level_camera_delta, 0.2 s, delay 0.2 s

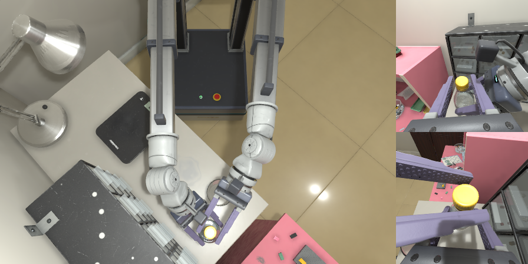R 30 844 -42, 47 73 -50, -73 0 -68, 58. L 27 758 -40, -47 37 -80, -86 -1 51, 41. Camera 974, 0 96 28, 100 0 0

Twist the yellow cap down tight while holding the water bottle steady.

R500500500500500500489 L500499499499487500477
